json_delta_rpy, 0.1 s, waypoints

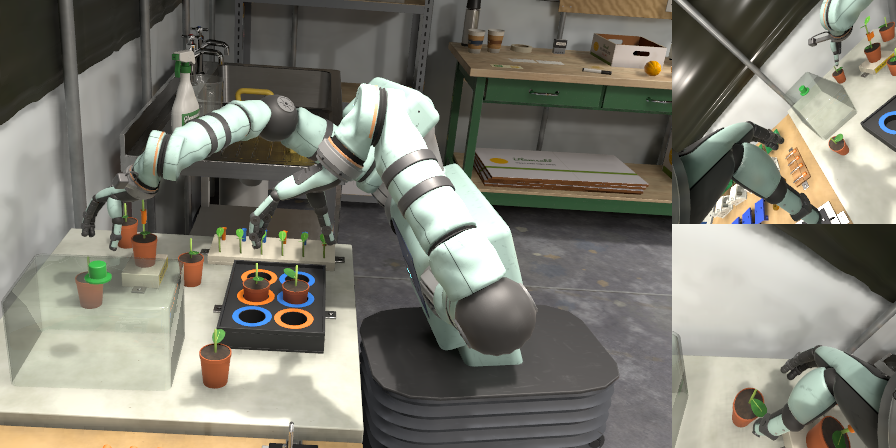R 722 -20 126, 24 23 -94, 68 -73 -1, 64, tips 13 1 105, 18 77 106, 3 77 105. L 410 305 277, 0 0 -100, -100 0 0, 81, tips 13 10 103, 18 -89 104, 3 -90 105. Base. Camera 496 1231 704, -14 -91 -40, -99 12 7

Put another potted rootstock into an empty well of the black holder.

{"right": {"position": {"x": 5.4, "y": -0.7, "z": -13.2}, "rotation": {"roll": 0.1, "pitch": -0.5, "yaw": 0.5}, "thumb": {"thumb_x": 0.0, "thumb_y": 0.3, "thumb_z": 0.0}, "index": {"index_x": 0.0, "index_y": 0.2, "index_z": 0.0}, "middle": {"middle_x": 0.0, "middle_y": 0.2, "middle_z": 0.0}}, "left": {"position": {"x": 0.0, "y": -0.2, "z": 0.1}}, "base": {"forward": 0.8, "left": 1.0, "turn_left": 0.0}}
